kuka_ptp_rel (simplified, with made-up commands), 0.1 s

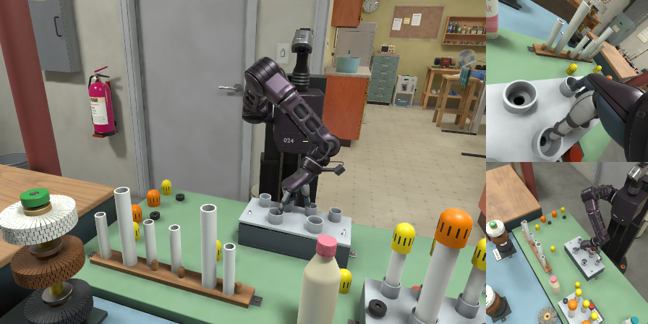R joints 123 -2 -134 103 98 -76 156, 472 -25 992, 7 2 -100, 42 -91 1, 56, tips 11 -7 104, 13 84 105, 6 38 52, -8 36 47, -18 35 43. Torso joints 676. Base. Camera 1281 -122 1451, -93 -6 -37, -8 100 3

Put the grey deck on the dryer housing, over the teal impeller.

PTP_REL {A1 -0.52, A2 -0.05, A3 -0.03, A4 -0.18, A5 -0.39, A6 -0.03, A7 0.23}
GRIP(40.3)
